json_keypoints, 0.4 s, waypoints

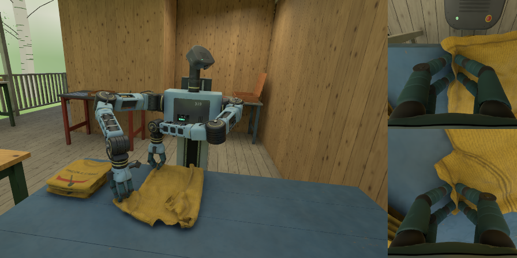R 527 -216 16, 0 1 -100, 57 82 0, 0, tips 18 -6 132, 19 11 131, -19 16 130, -19 0 130. L 244 -156 16, 0 0 -100, 0 100 0, 0, tips 18 10 131, 19 -6 132, -19 -1 130, -19 15 130. Base. Camera 1215 129 533, -95 -10 -29, -12 99 6
{"right": {"points": [527.4, -216.7, 136.2, 521.1, -224.4, 16.1, 532.7, -207.7, 16.2], "thumb": [18.5, -5.5, 132.3], "index": [18.6, 11.0, 131.4], "middle": [-18.6, 16.2, 130.3], "ring": [-18.6, -0.1, 130.3]}, "left": {"points": [244.7, -155.7, 135.8, 244.5, -146.1, 15.8, 244.4, -166.1, 15.8], "thumb": [18.2, 9.9, 130.5], "index": [18.6, -6.0, 131.8], "middle": [-18.6, -1.3, 130.4], "ring": [-18.6, 14.7, 130.1]}, "base": [0.0, 0.0, 0.000]}

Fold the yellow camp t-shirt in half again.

{"right": {"points": [523.9, -215.3, 141.0, 521.3, -223.6, 20.9, 532.8, -207.2, 21.2], "thumb": [18.5, 29.1, 106.4], "index": [18.6, -34.0, 94.4], "middle": [-18.6, -26.0, 99.5], "ring": [-18.6, 36.4, 94.0]}, "left": {"points": [244.0, -153.5, 137.9, 244.2, -146.0, 17.7, 244.3, -166.0, 18.1], "thumb": [18.2, -21.0, 109.5], "index": [18.6, 36.9, 91.8], "middle": [-18.6, 36.6, 93.5], "ring": [-18.6, -26.4, 99.1]}, "base": [-0.2, 0.1, 0.000]}
